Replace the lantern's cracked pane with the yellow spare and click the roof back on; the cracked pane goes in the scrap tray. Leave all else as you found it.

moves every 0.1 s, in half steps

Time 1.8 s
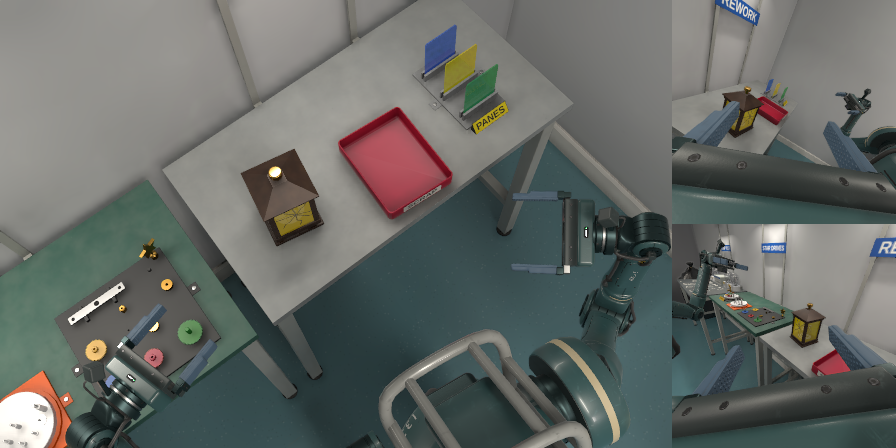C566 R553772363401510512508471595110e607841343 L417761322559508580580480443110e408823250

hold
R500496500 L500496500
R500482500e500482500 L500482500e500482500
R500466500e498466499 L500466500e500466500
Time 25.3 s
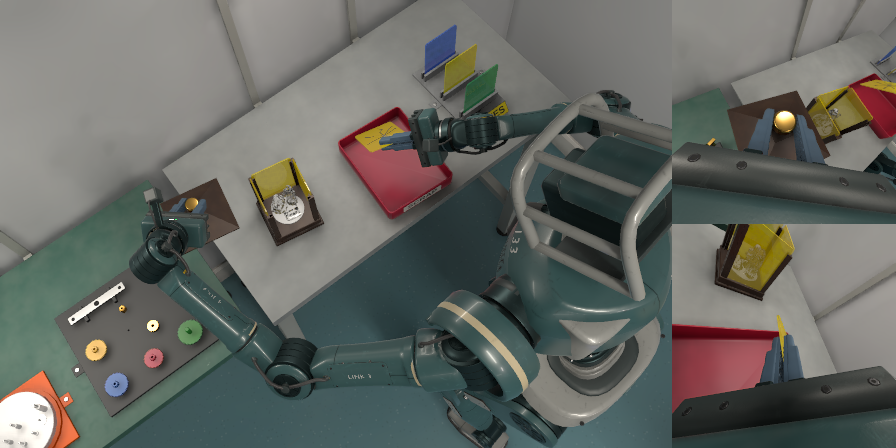C566 R498816433410541515475424559002e617815444 L407790389509564576599500489027e457787308

R499526501
R500542500
R500550500e511538463
R500542500e509546452
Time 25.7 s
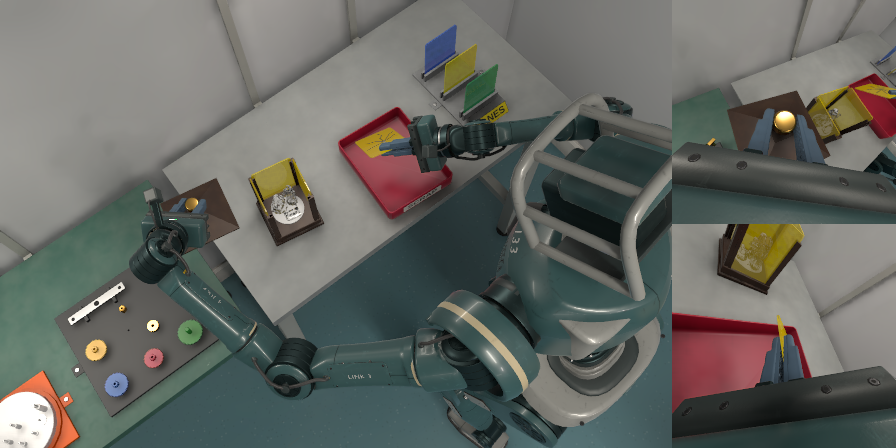C566 R498824433410541514474424559002e619819439 L407790389509564576599500489027e457787308

R500528503501502501540e506536460
R501514499501502501540e503520475
R501506496500500500540e501514482
R503502494500500500540e501512484
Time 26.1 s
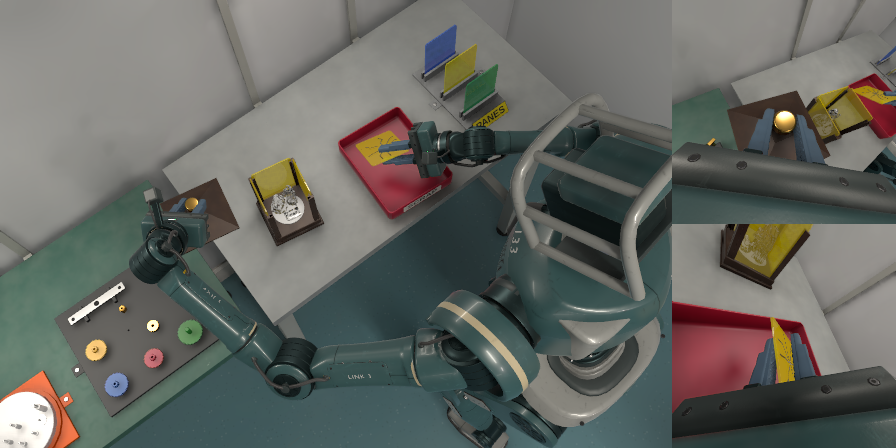C566 R498828433410541515475423559023e619825433 L407790389509564576599500489027e457787308

R503504494500500500540e501514482
R503502494500500500540e500514480
R503502494500500500540e500514477
R504502493500500500540e500516477
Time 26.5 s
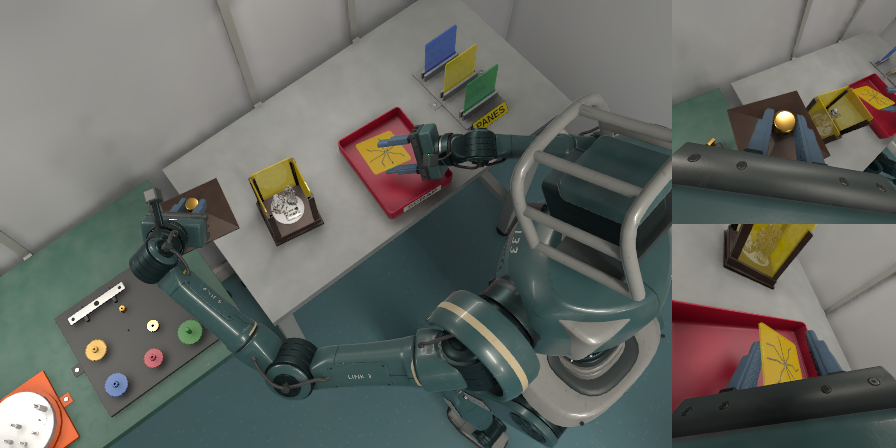C566 R499829432410541515475423559059e620828428 L407790389509564576599500489027e457787308

R504502493500500500537e500514477
Re500508486
hold
hold
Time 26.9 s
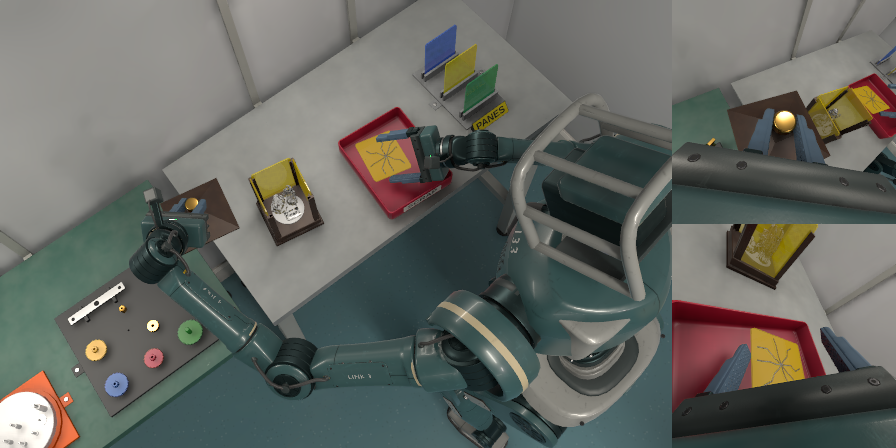C566 R499829431410541515475423559095e620830425 L407790389509564576599500489027e457787308

hold
R503496489e496516473
R509490480497500500500e493528450
R517470489492498494500e489512480
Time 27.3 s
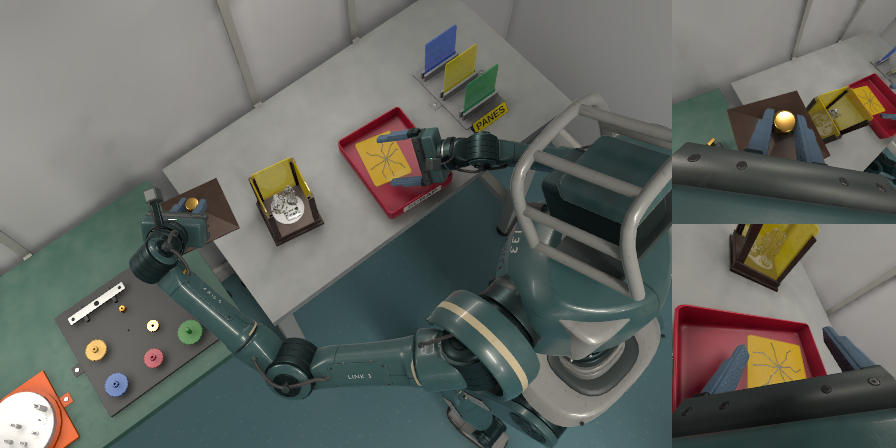C566 R500829429410541515475423559096e619833420 L407790389509564576599500489027e457787308

R521444501483496489500
R524426516476494484500
R530422527472492483500
R542434545472492483500
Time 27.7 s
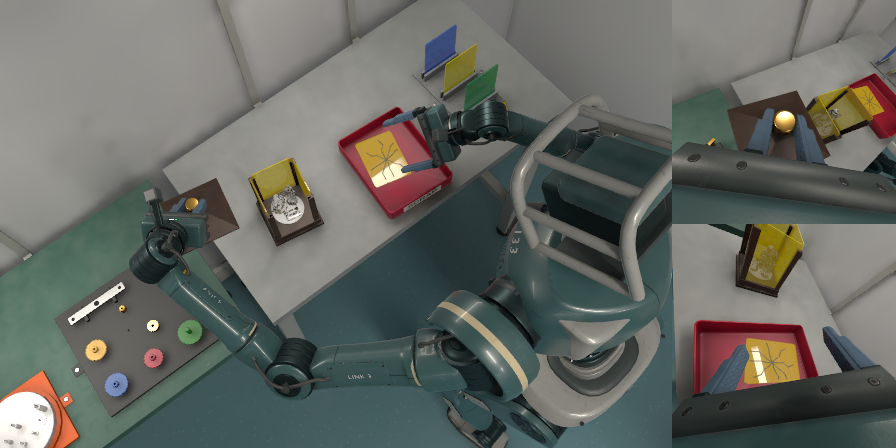C566 R505814432415552503465438570096e614827430 L407790389509564576599500489027e457787308

R551452559473492482460
R558474569475494483460
R561490575477494486460e535470530
R561498578479494487460e534474523
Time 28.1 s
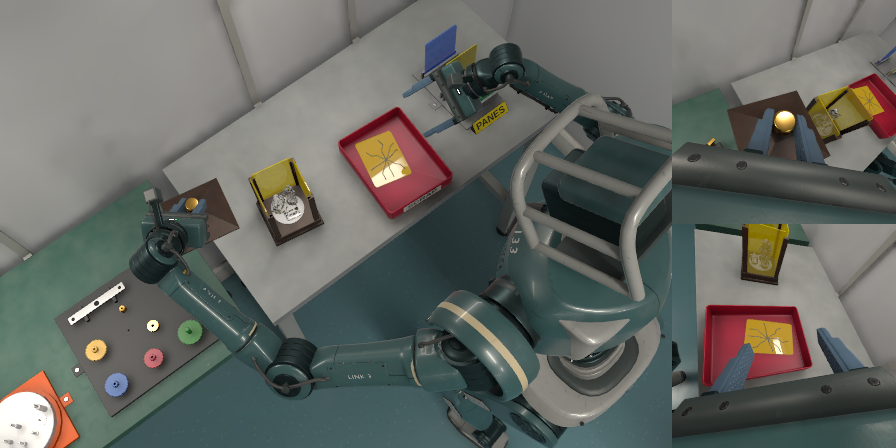C566 R518807447422561489455457579078e620818441 L407790389509564576599500489027e457787308

R559502579479494487460e528472523
R561502581479494487461e524470524
R561500581479494487500e517468525
R561500581479496487500e508464525
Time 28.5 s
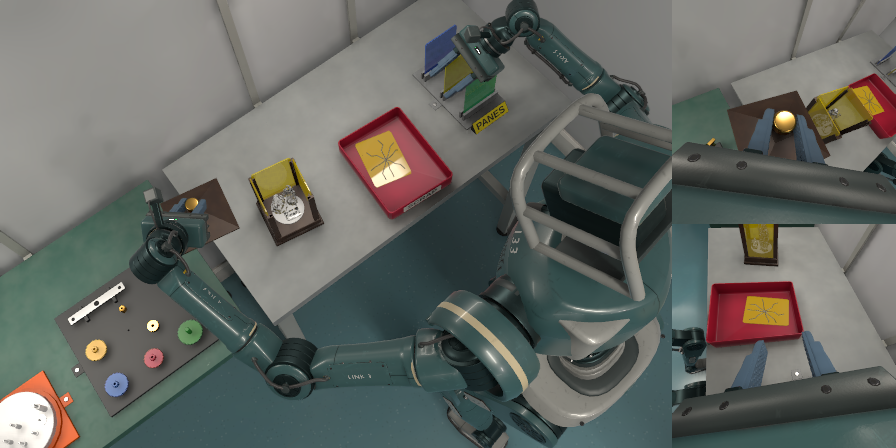C566 R531807465429565475449475582042e625811446 L407790389509564576599500489027e457787308

R561498581479496487500e501462527
R561500581480494486500
R559500579482494487500
R552500572483496489500e494446531
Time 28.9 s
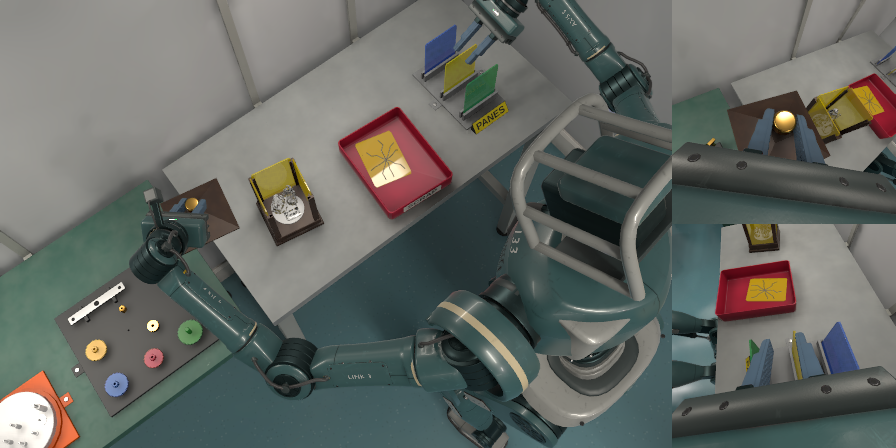C566 R545807483436567462444493582030e624802452 L407790389509564576599500489027e457787308

R545500562483496489500e497438531
R534500545489498492500e497452523
R523500528494500494500e496472513
R510500513497500497500e497488506
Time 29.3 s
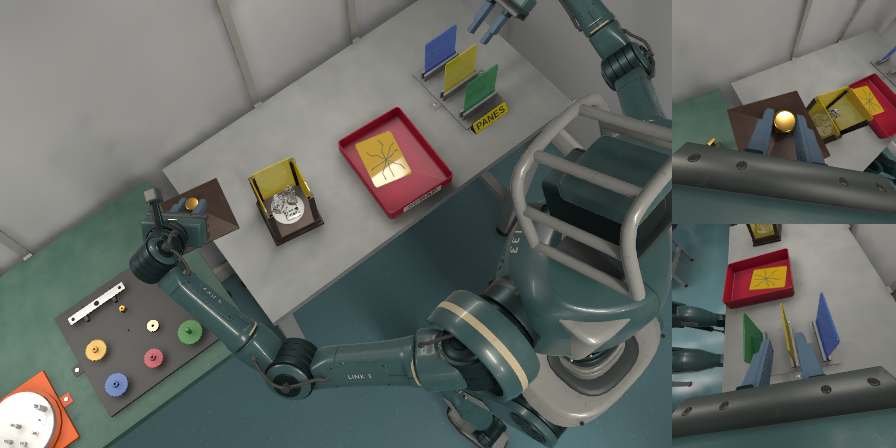C566 R553807493441567454442505581030e623792457 L407790389509564576599500489027e457787308

hold
hold
hold
R492508494500500500490e506500497
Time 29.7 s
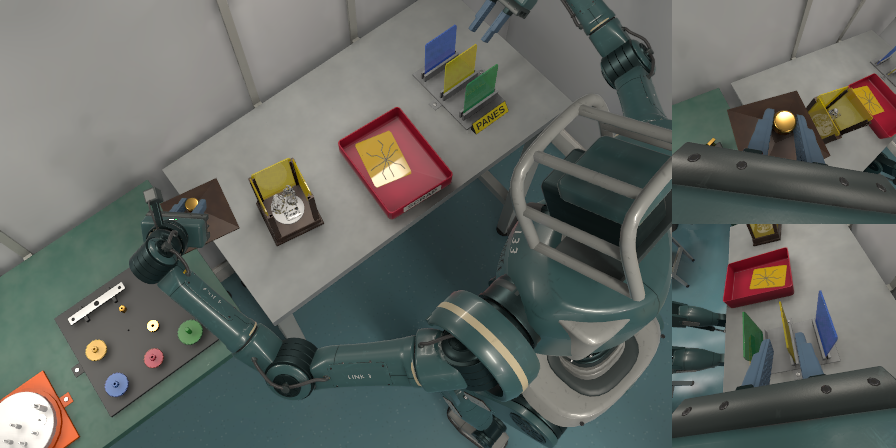C566 R553807493441567454442505581030e623792458 L407790389509564576599500489027e457787308

R483518489e510498499
R475528480501500501500
R468534476
R466536475
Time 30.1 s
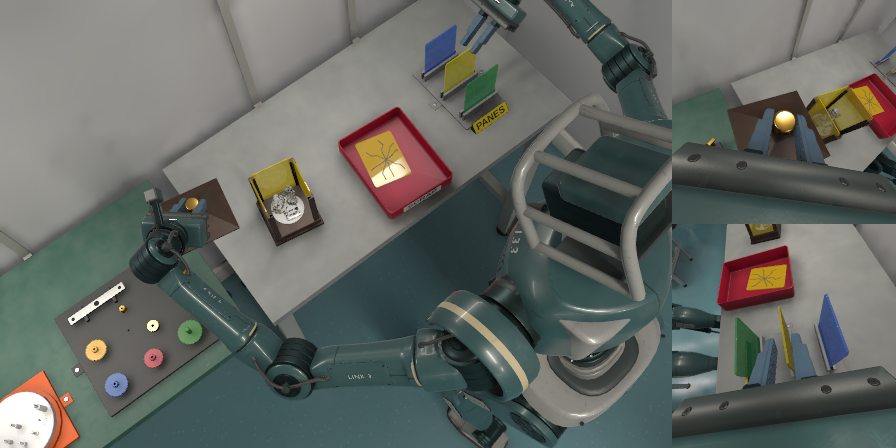C566 R547813489441566454442504581020e624794457 L407790389509564576599500489027e457787308

R470532479
R477526483
R483520486
R492510492
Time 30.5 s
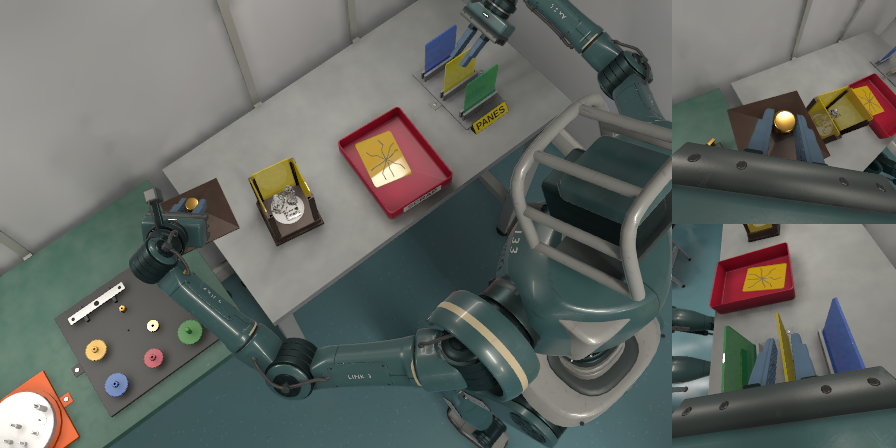C566 R543818485441567454442504581020e623797455 L407790389509564576599500489027e457787308

R497502497
hold
R501500501500500500480
hold
hold
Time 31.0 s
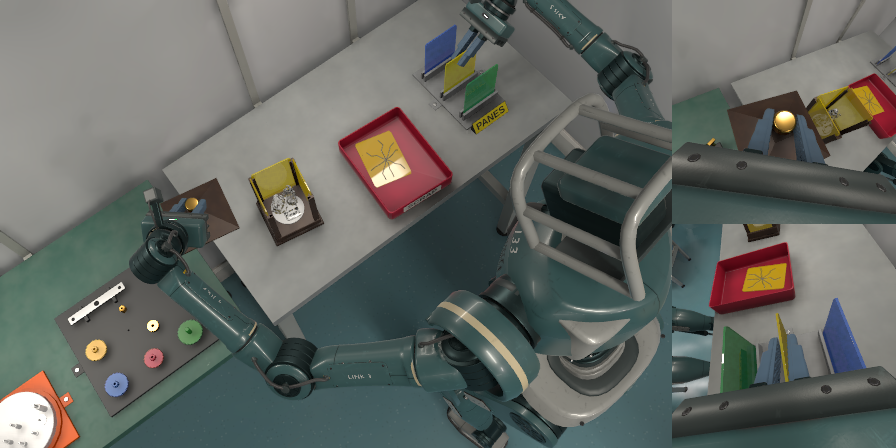C566 R542818485441567454442504581006e623797455 L407790389509564576599500489027e457787308

hold
hold
hold
R500488500
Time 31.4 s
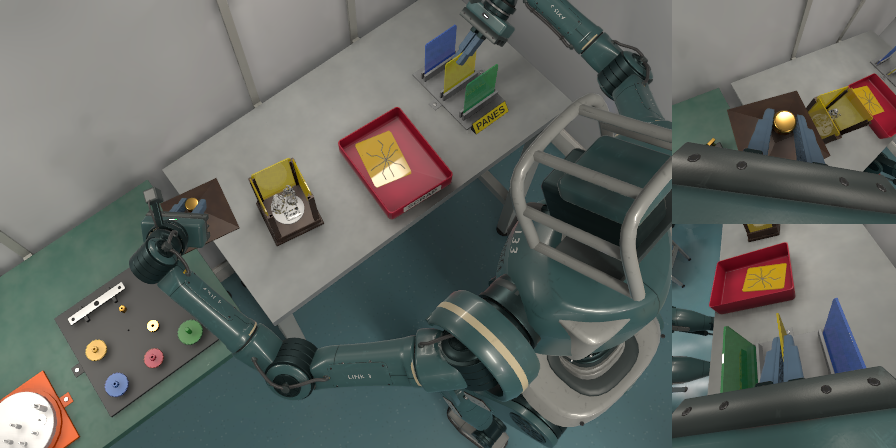C566 R542818485441567454442504581002e623797455 L407790389509564576599500489027e457787308

R499474501
R497454500
R492438494
R479434476501502499500
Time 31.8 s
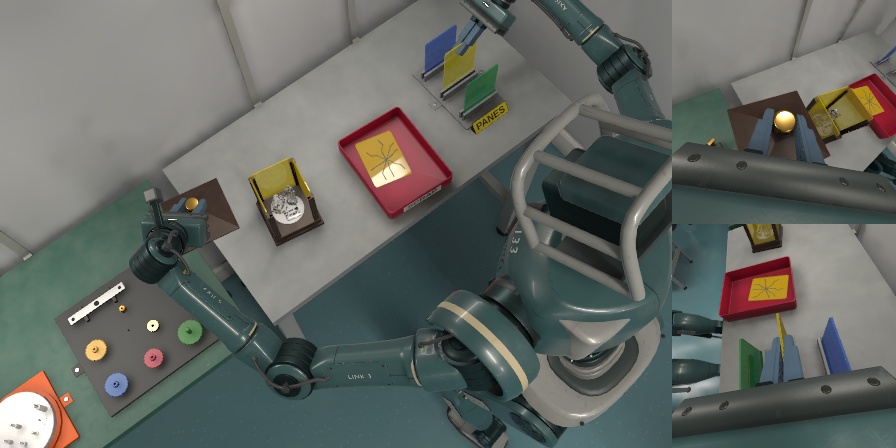C566 R541809485441566454442504581002e622794457 L407790389509564576599500489027e457787308

R463440458
R448456439501504501500
R439470428501506501500
R435476424501506501500
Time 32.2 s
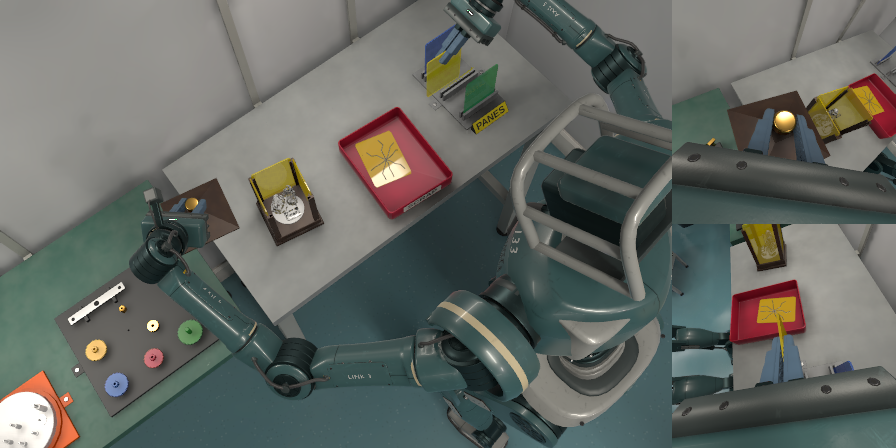C566 R529798470439567458445503584002e619794457 L407790389509564576599500489027e457787308

R435474424500504503500e463514494
R435474424499504501500
R436476425500506500500
R436476425501506501500
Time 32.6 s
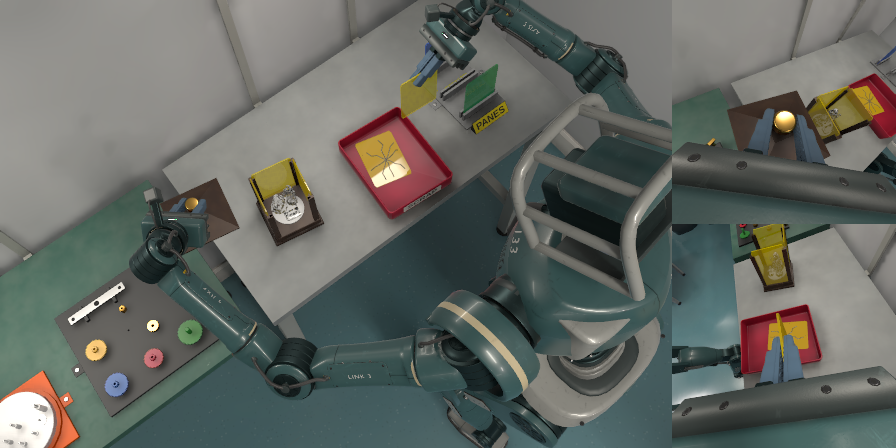C566 R516793456438567460448503585002e610795456 L407790389509564576599500489027e457787308

R435474424501506501500
R435474424501506501500
R436476425
R436474425501504501500e432492486
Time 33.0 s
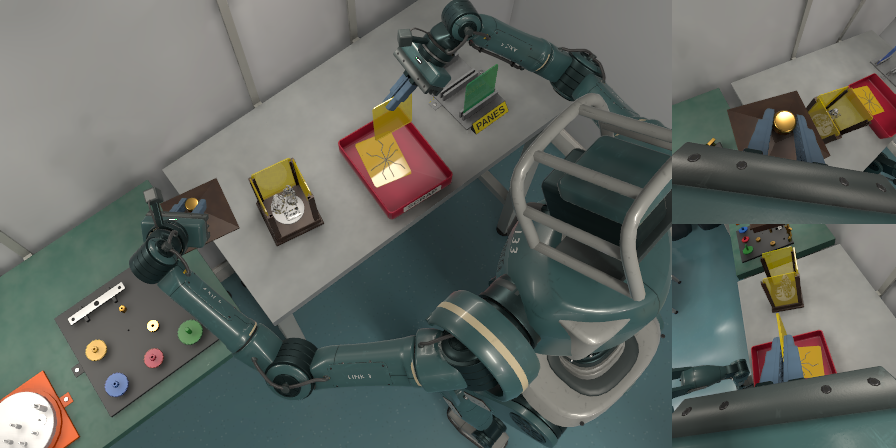C566 R500787437436567463451501587002e598794455 L407790389509564576599500489027e457787308

R436474425501506501500
R435476424501506501500
R434478425501506501500
R431480428
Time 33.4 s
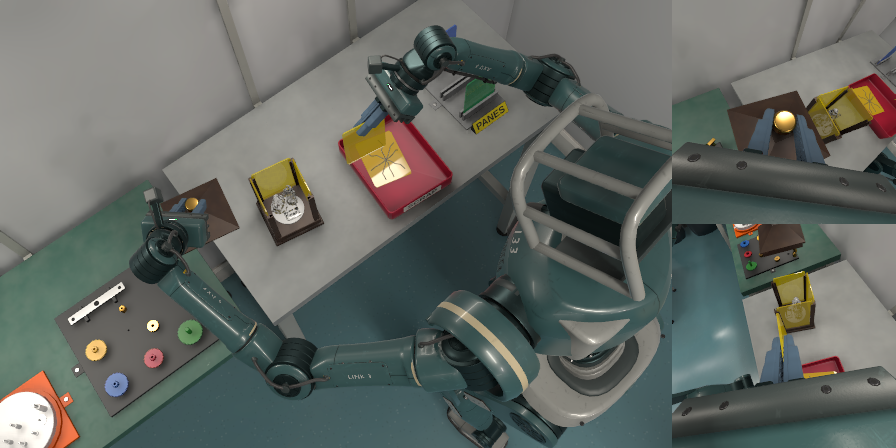C566 R485782420434567467455500589002e582790450 L407790389509564576599500489027e457787308

R425484431499504501500
R421490435
R418494441501504501500e428480450
R414498445
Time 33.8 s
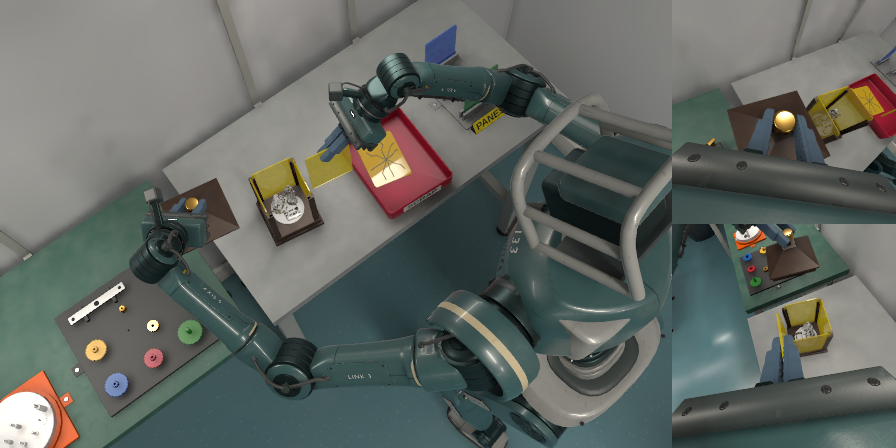C566 R467780406433567468457500590002e566785441 L407790389509564576599500489027e457787308

R412504449
R418508457
R428506465
R449504477
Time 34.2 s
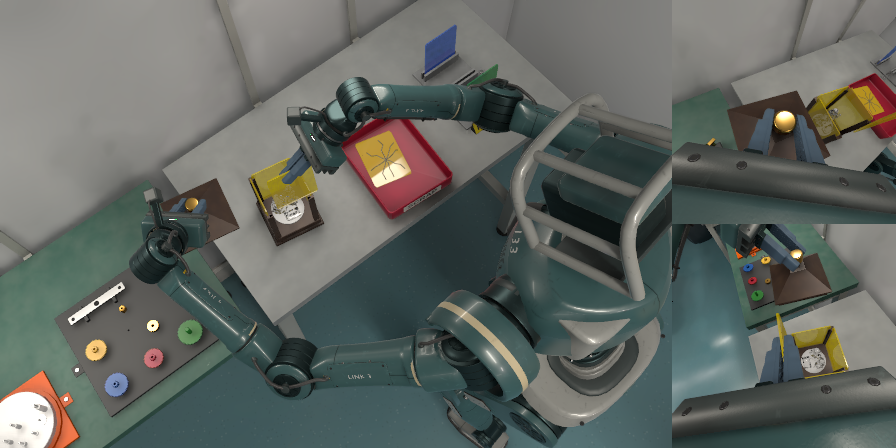C566 R450781397433567468457500590002e554779429 L407790389509564576599500489027e457787308

R469504489
R486502497
hold
hold
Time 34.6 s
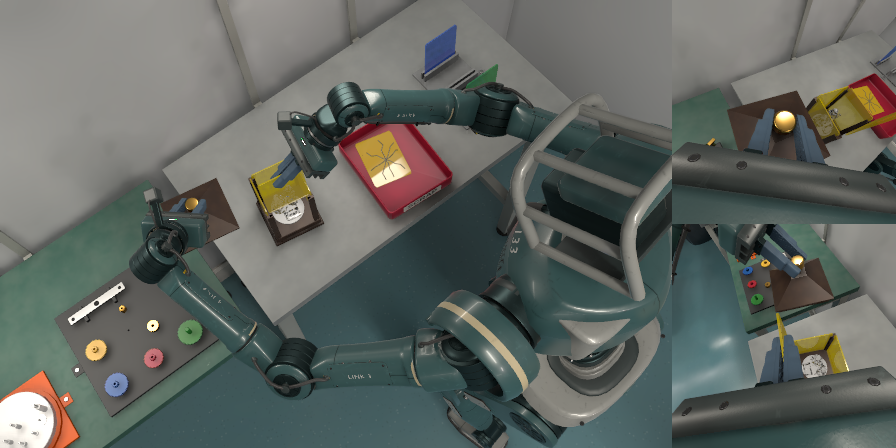C566 R447782396432566469457499590002e551777426 L407790389509564576599500489027e457787308

R500508503
R497516503499500501500
R497518503
R499516501
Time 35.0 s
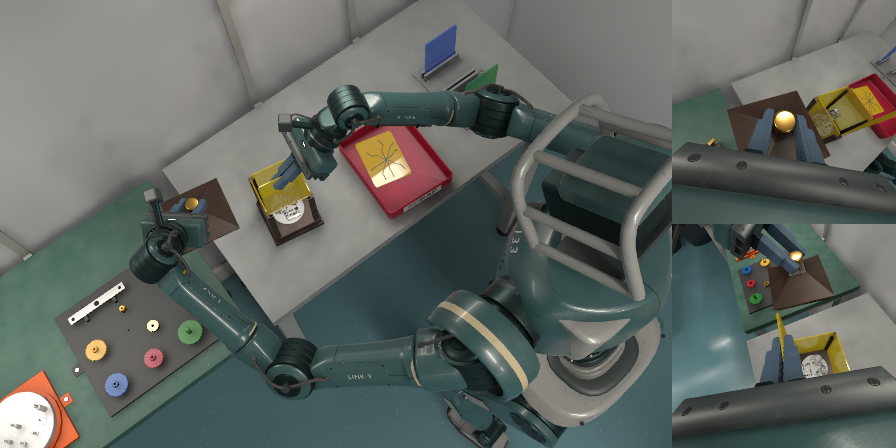C566 R447785396432566468457500591002e552779426 L407790389509564576599500489027e457787308

R500512500
hold
R503502497
hold
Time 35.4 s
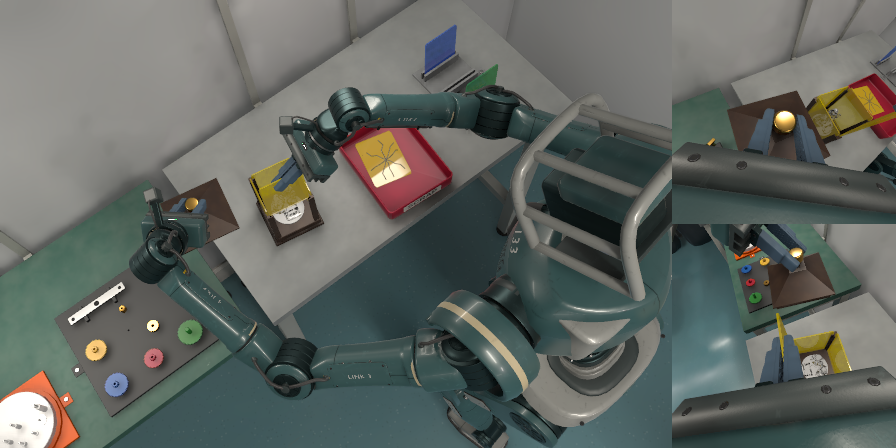C566 R447786396432566468457499590002e552780426 L407790389509564576599500489027e457787308

R501504501
R497504506
R497508506
R500510500 L500500500
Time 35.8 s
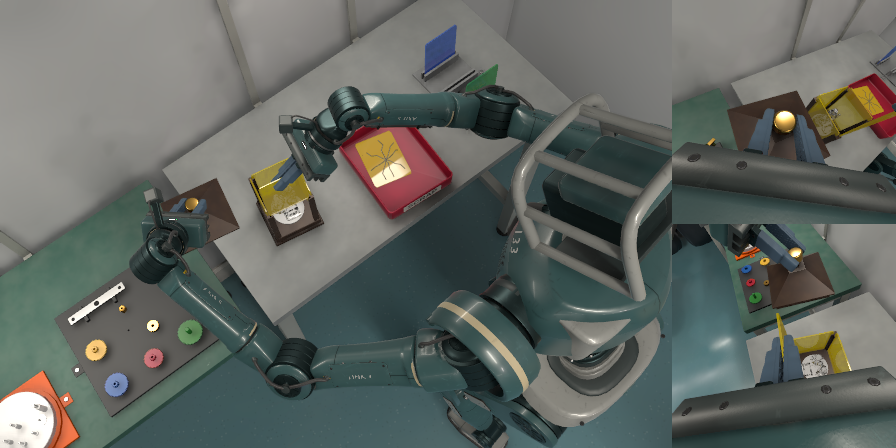C566 R447786396432566468457500590002e552779426 L407790389509564576599500489027e457787308

hold
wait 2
R500506503
R503504503
hold
